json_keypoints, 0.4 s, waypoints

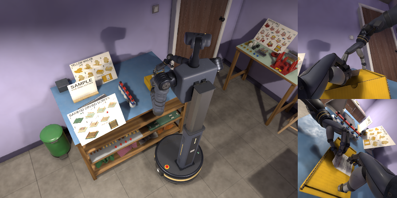R 596 -29 926, 10 -1 -100, 10 100 0, 80, tips 15 -1 125, 21 95 126, 4 94 125, -13 95 122, -28 95 107. L 538 15 929, 61 -66 -44, -64 -8 -76, 0, tips 16 -41 123, 21 -52 125, 3 -52 125, -13 -49 121, -28 -49 109. Base. Camera -895 773 2397, 61 -28 -74, -42 -91 0
{"right": {"points": [584.5, -28.2, 1045.8, 591.5, -79.1, 926.4, 601.1, 20.6, 926.4], "thumb": [14.9, -0.7, 124.6], "index": [21.0, 94.6, 125.8], "middle": [4.2, 94.3, 125.4], "ring": [-12.6, 94.7, 121.6], "little": [-27.8, 95.5, 106.8]}, "left": {"points": [465.1, 94.3, 982.1, 531.7, 14.6, 921.2, 544.6, 16.2, 936.5], "thumb": [16.0, -40.5, 123.1], "index": [21.0, -51.5, 125.0], "middle": [3.4, -51.9, 124.7], "ring": [-13.0, -49.5, 121.3], "little": [-27.8, -49.4, 109.0]}, "base": [0.0, 0.0, 0.000]}

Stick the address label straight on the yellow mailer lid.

{"right": {"points": [584.3, -27.8, 1028.1, 591.7, -78.5, 908.7, 601.2, 21.1, 908.9], "thumb": [15.0, -0.7, 124.6], "index": [21.0, 94.7, 125.8], "ring": [-12.6, 94.9, 121.6], "little": [-27.7, 95.3, 106.7]}, "left": {"points": [465.3, 94.4, 981.1, 531.9, 14.8, 920.1, 545.0, 16.5, 935.6], "thumb": [18.0, -49.6, 120.0], "index": [20.3, -45.4, 122.7], "middle": [3.7, -48.9, 123.3], "ring": [-12.5, -48.0, 120.7], "little": [-27.9, -49.4, 109.0]}}
